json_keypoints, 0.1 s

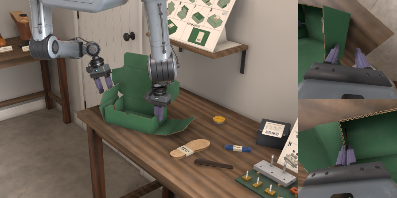R 308 -122 48, 0 0 -100, -7 100 0, 6. L 308 175 120, 3 -31 -95, -6 95 -31, 50. Base. Camera -1021 -898 850, 77 48 -42, 53 -85 0
{"right": {"points": [308.0, -122.2, 168.5, 308.6, -135.2, 48.4, 306.8, -109.2, 48.5]}, "left": {"points": [304.6, 212.1, 234.3, 306.2, 208.7, 109.3, 310.5, 142.2, 130.9]}, "base": [0.0, 0.0, 0.000]}

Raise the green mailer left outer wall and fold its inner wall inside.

{"right": {"points": [307.8, -122.6, 165.6, 308.1, -132.7, 45.6, 306.8, -112.5, 45.6]}, "left": {"points": [305.3, 192.1, 211.8, 308.0, 170.1, 88.8, 312.1, 107.5, 120.0]}}
